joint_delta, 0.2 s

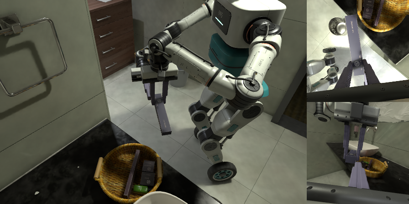R joints 60 0 -73 56 -44 42 -86, 499 254 171, -7 98 -17, 100 7 0, 0. L joints 72 55 -59 99 85 -105 -44, 468 300 183, 0 -6 -100, 100 9 -1, 35. Torso joints 334. Camera 556 939 746, -8 -75 -66, -99 11 0

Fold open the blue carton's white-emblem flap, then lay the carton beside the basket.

R499492500492499500498500 L500500500501500500500497
